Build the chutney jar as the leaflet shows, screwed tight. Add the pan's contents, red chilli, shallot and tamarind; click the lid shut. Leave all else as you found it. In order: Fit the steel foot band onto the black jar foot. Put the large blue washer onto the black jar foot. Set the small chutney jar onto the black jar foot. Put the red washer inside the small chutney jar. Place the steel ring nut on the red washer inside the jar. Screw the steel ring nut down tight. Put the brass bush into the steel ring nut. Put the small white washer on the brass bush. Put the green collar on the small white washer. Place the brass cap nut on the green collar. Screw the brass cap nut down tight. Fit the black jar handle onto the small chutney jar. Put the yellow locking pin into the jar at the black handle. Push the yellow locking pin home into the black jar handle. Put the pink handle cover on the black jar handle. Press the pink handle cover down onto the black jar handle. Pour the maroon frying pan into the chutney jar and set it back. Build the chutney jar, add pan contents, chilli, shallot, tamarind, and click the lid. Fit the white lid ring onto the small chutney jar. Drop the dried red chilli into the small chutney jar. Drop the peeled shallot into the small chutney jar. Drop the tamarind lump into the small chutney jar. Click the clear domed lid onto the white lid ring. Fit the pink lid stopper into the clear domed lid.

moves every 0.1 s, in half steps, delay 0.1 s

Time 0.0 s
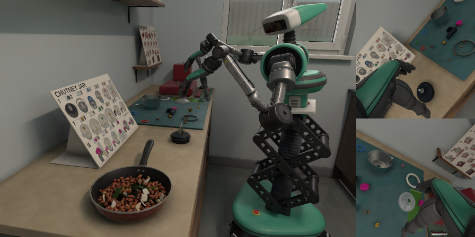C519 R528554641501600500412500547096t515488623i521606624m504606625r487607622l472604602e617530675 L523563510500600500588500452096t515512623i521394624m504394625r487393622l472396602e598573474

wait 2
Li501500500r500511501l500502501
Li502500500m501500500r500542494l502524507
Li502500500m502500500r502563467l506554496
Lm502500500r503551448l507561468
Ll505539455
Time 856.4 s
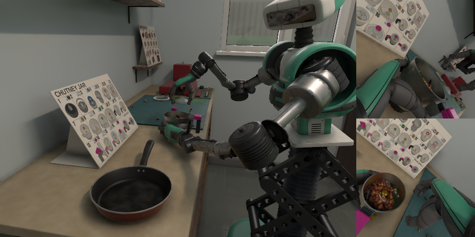C519 R508575531499600500401499511053t515514625i524584626m506581625r490540566l479539560e586569577 L504595511522504597598498478096t515523617i521385619m504384620r488385617l473390598e550564388

R538488571500504498500t500507500i500488500m500490500 L500498494t500499501
R545486587500506500500t500502500i500495500m500495500 L496496476
R550484594500508500500t500502500i500494500m500498500e585468555 L492494456
R552484598500508500500t501504499i500497499m500498499r500500499e591460553 L490494447
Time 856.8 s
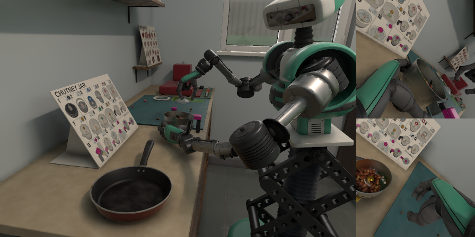C519 R516572547499600500401499515034t515523625i524573626m506571625r490540566l479539560e598566586 L503595507522504597598498478096t515522618i521385619m504384620r487385617l472388596e550563387

R552484596500506498500t501500500i500499500m500500501r499500500e594460543 L489492443
R550484596500506498500t500499500i500499500m500500501e591468529 L493488438
R550480596500506500500t500499500e581482513 L499476434
R550482596500506500500e568508496 L512464429
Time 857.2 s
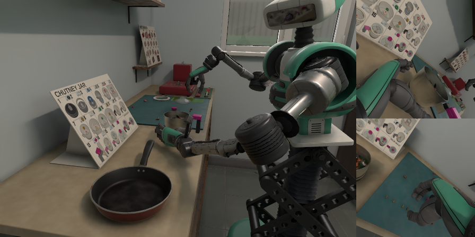C519 R527569568500600499402500519032t515523624i524570625m506570626r490540566l479539560e618559595 L501593495522505597598498478096t516522618i521385619m504384620r487385617l472388596e551556379

R550482596502506500500m500500499e551526484 L522448426
R550482598502508498500 L528442423
R550484600502508498500 L530442423
R550484600500508498500 L530440425
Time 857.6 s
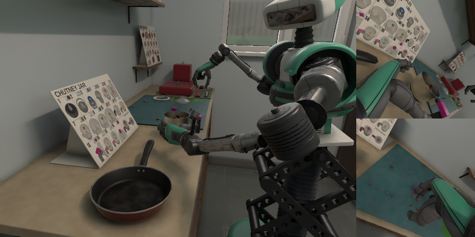C519 R537565589500600500403500524031t515524624i524570625m506570625r490540566l479539560e630563593 L506582479522505598598498479096t516522618i521385619m504384620r487384617l472388596e559546366

R550484600500508498500 L530440425
R550484600502508500500 L530440425502502500500
R550484598502508500500 L528440425
R550486598500508498500 L528440425
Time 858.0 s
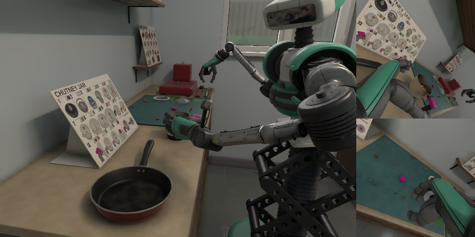C519 R548562610499600500404499529031t515524624i524570625m506570625r490540566l479539560e634566590 L512570463522504598598498478096t516522618i521385619m504384620r487384617l472388596e573535354

R550486600500506498500 L530440425
R550484600500506500500 L530440425
R550484598502508500500 L528440425
R550484598502508500500 L528444427
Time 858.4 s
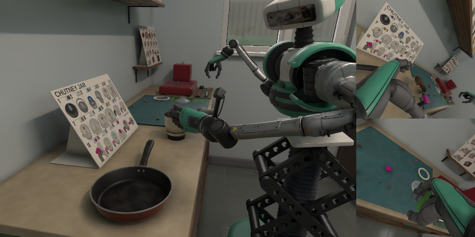C519 R559558631499600499406500534031t515524624i524570625m506570625r490540566l479539560e635565591 L519557447522504598598499478096t516522618i521385619m504384620r487384617l472388596e592528348

R550484600500508500500 L525450434
R550484600500508498500 L520458446
R548486590502506498500 L513470463
R536490567502506500500 L507484481
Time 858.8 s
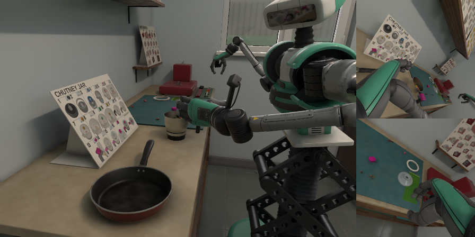C519 R570555652500600499408500539031t515524624i524570625m506570625r490540566l479539560e634558594 L524547435522505597598499478096t516522618i521385619m504384620r487384617l472387596e608523347

R522492546
R515494535
R515496531502502500500
R514496529
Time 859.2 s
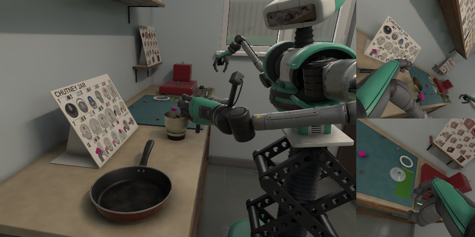C519 R575554662500600499409500541031t515524624i524570625m506570625r490540566l479539560e634553597 L524546433522504597597499478096t516522618i521385619m504384620r487384617l472388596e610522347

R516494529500504498500
R516494529
R512496525
R507498515
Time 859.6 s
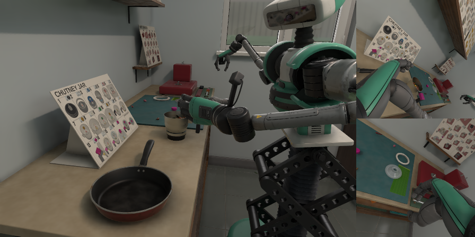C519 R578553668500600499409501542031t515524624i524570625m506570625r490540566l479539560e633549598 L524546433522504597597499478096t516522618i521385619m504384620r487384617l472387596e610522347

hold
hold
hold
hold
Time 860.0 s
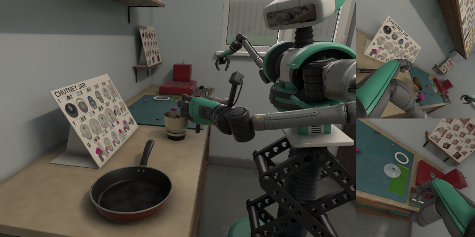C519 R579552669500600500409501542031t515524624i524570625m506570625r490540566l479539560e633547599 L524546433522504597597499478096t516522618i521385619m504384620r487384617l472388596e610522347

hold
hold
hold
hold
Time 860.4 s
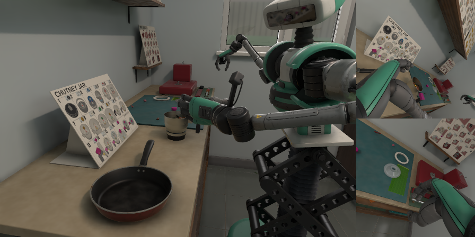C519 R579552669500600500409501542031t515524624i524570625m506570625r490540566l479539560e633547599 L524546433522504597597499478096t516522618i521385619m504384620r487384617l472387596e610522347

hold
hold
B499498502
B497495506
